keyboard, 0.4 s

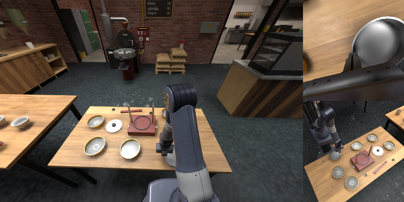R 87 777 316, 0 100 0, 100 0 -4, 3. Base. Camera 814, 0 64 77, 100 0 0

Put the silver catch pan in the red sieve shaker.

> a10 r58 w4 q6 x3
